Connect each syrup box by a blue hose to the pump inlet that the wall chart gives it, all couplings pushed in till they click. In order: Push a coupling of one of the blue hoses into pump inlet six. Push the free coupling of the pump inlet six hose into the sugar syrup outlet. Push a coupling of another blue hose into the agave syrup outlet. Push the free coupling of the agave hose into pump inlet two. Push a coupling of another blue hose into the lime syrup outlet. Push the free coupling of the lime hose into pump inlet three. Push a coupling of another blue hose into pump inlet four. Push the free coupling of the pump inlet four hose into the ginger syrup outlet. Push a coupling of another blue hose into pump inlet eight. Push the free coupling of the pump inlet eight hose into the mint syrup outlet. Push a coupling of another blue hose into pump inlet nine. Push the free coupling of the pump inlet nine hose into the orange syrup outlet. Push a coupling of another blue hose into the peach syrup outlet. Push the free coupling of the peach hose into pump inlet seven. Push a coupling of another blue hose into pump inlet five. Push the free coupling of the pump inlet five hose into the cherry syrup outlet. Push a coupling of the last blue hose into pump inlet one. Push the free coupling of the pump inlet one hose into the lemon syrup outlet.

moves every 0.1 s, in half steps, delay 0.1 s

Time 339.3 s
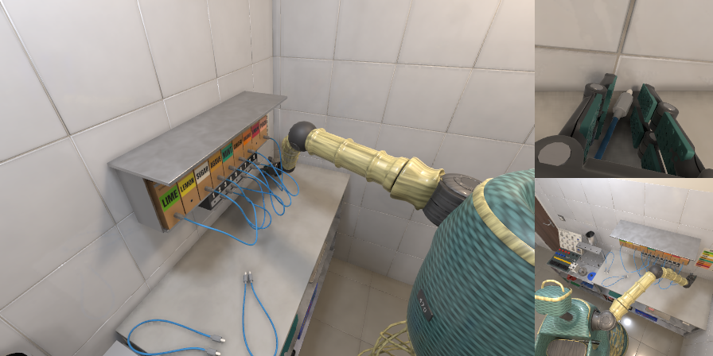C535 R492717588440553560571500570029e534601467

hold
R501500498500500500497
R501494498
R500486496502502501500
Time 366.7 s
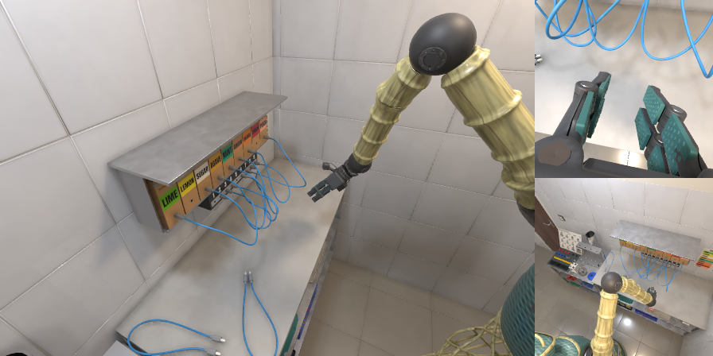C535 R547667458441580512549523584042e593515395

R433528421495504467500
R436530420501508470500
R444532421507512475500
R448530426514514480500
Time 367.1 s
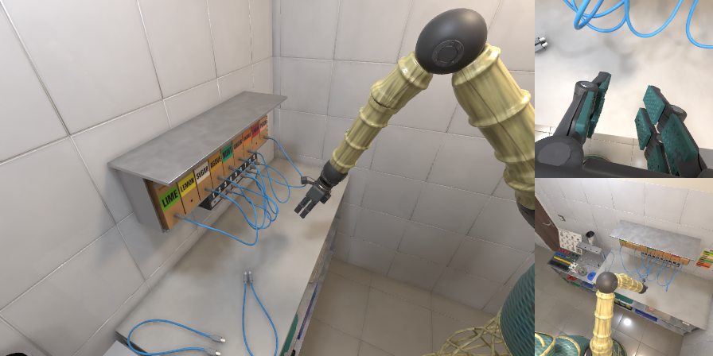C535 R532674441462591516558511581042e592515389

R449532424518516484500
R448532421522518486500
R448536417527522488500e449544424
R446536416531524495500e443558394
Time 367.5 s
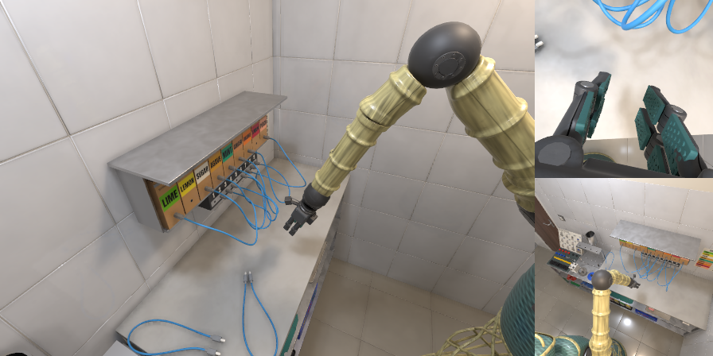C535 R521681424475590535569491572042e584522378

R448538417533526500500e443568384
R449536419533526504500e449576375
R453534425533522509500e455580382
R458534434531520510500e462576419
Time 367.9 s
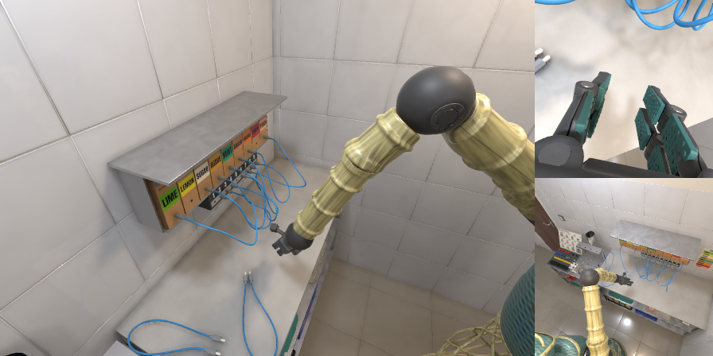C535 R510689407483578560581477553043e573538354

R457534441528518515500e464574455
R452536447528516520500e463578481
R443544452529516524500e457594498
R429554458530518531500e452618504
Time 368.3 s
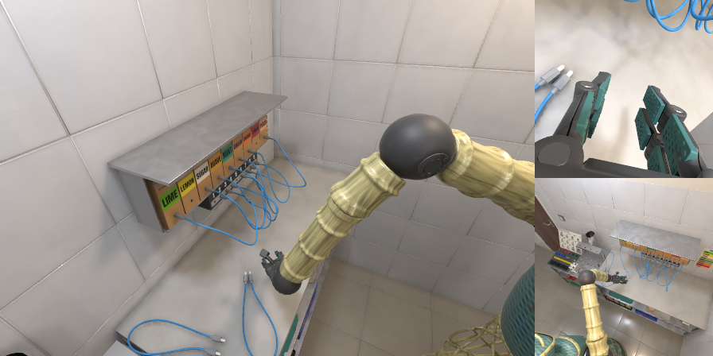C535 R499697395483561577591479536042e564555348

R422560469530516536500e451634515
R426560479526512534500e460632525
R441550490520506529500e473612512
R460534495511502520500
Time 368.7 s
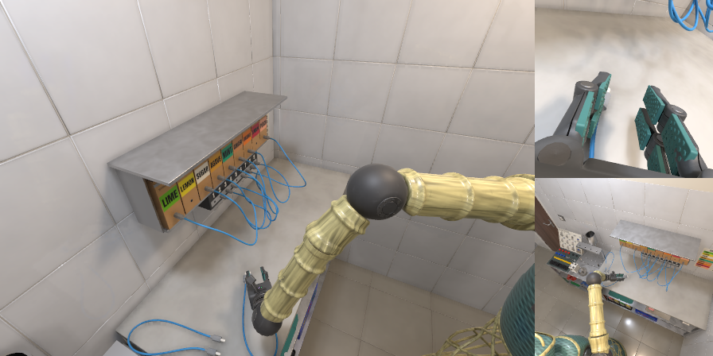C535 R484709389480541589597496523042e555583352

R478518496506500511500
hold
hold
hold
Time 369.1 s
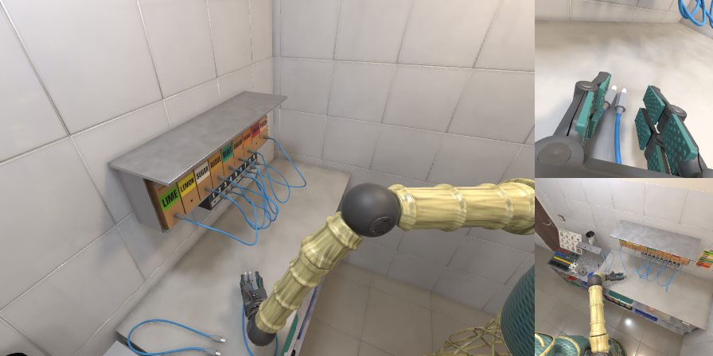C535 R481712389479537590597500523042e555588350

hold
hold
R500500500500500500472
R501504498
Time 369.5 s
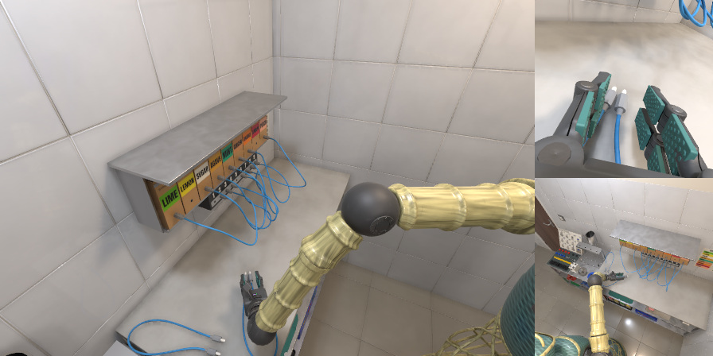C535 R481712389479537590597500523042e555588350

R503508497500502500500
R504508495
R503506493500502500500
R504506491500502500500
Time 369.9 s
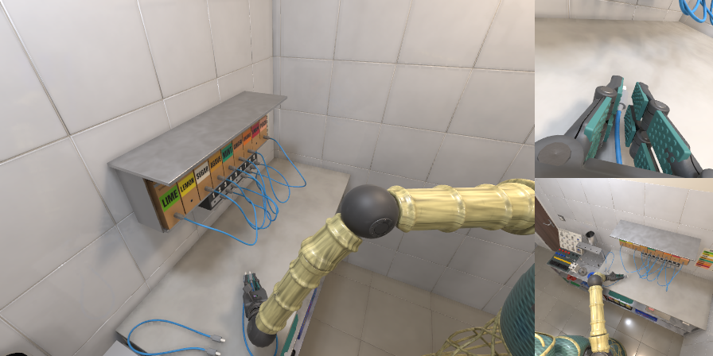C535 R481713388480538590598500522015e555589349

R506506492500502500500
R506508492500502500500
R506508492500502500500
R506506492500502500500
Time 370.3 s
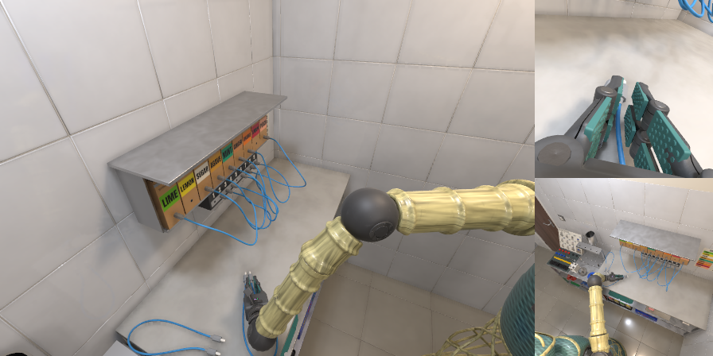C535 R482715386481538591598500521014e555591348

R503506493500502500500
R504506491500502500500
R506508492500502500500
R503508493500502500500
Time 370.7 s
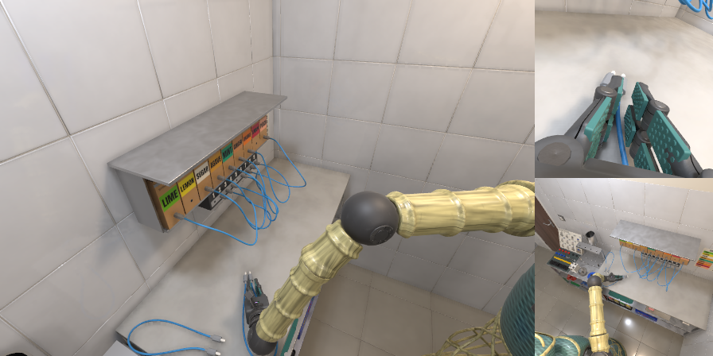C535 R484716384482538591598500519014e555592347

R503508495500502500500
R502506496500502500500
R502506501
hold
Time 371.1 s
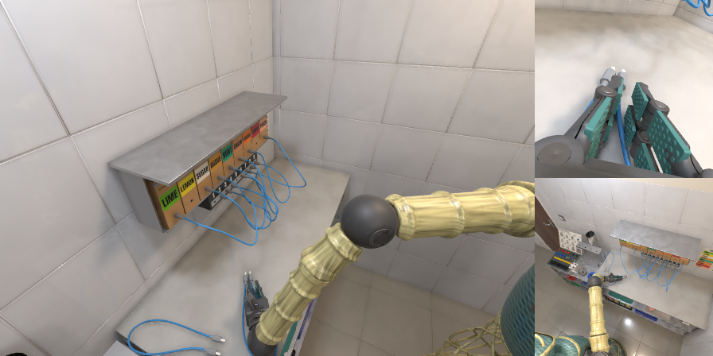C535 R484717384483537591598500518014e554594347

R500500500
R501500498
hold
hold
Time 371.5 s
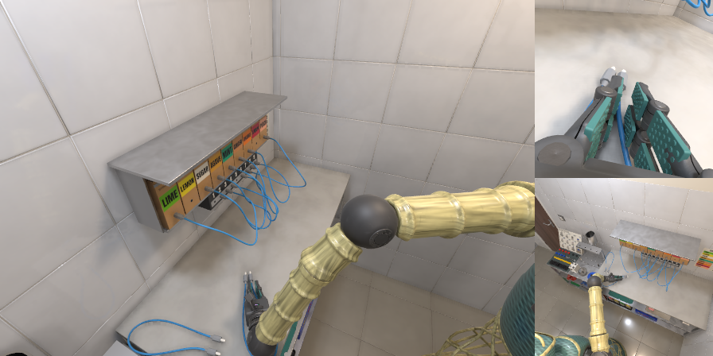C535 R484717384484537591598500518014e555594347

hold
hold
R503502499500500500536e498502508
R503500499e497502516
hold
